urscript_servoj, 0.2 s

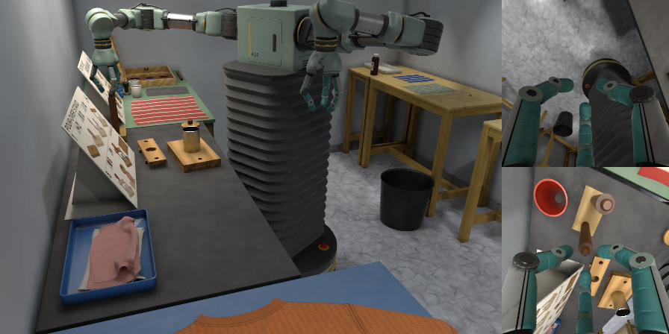R joints 98 61 -95 89 -123 113 31, 506 -416 213, -1 0 -100, -76 65 0, 39, tips 0 -28 146, 24 14 146, -24 14 146. L joints 118 82 -100 123 -123 128 -39, 337 414 270, 0 0 -100, 81 -58 0, 36, tips 0 26 147, 23 -14 147, -22 -13 147. Torso joints 366. Base. Camera 1297 1033 607, -67 -62 -42, -68 74 -1
servoj([1.7151, 1.0560, -1.6572, 1.5481, -2.1504, 1.9737, 0.5454]) # right
rq_move(185) # right
set_thumb([0.000, -0.028, 0.146]) # right
set_index([0.024, 0.014, 0.146]) # right
set_middle([-0.024, 0.014, 0.146]) # right
servoj([2.0564, 1.4304, -1.7538, 2.1532, -2.1443, 2.2268, -0.6738]) # left
rq_move(190) # left
set_thumb([0.000, 0.026, 0.147]) # left
set_index([0.023, -0.014, 0.147]) # left
set_middle([-0.022, -0.013, 0.147]) # left
set_torso([0.366])
set_base([0.000, 0.000, 0.0000])

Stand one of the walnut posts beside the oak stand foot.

servoj([1.6354, 1.0643, -1.6378, 1.5619, -2.1480, 1.8897, 0.5945]) # right
rq_move(184) # right
set_index([0.025, 0.014, 0.146]) # right
set_base([0.000, 0.000, 0.0001])
